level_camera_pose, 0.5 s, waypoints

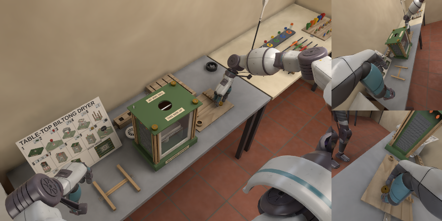R 325 1244 1157, 1 100 0, -76 1 -65, 20, tips 21 30 153, 22 87 155, 9 54 93. L -253 802 372, 0 100 0, -8 0 -100, 77, tips 21 -9 154, 30 -106 155, 6 -107 154. Base. Camera 1241, 0 75 66, 100 0 0
R581811539501600500424501435020t500500500i500500500m500500500 L437701343500600500492500400077t500500500i500500500m500500500 B500500500

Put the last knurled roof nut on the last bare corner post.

R581811539501600500424501435011t500506500i501491500 L437701343500600500493500400077i500499500
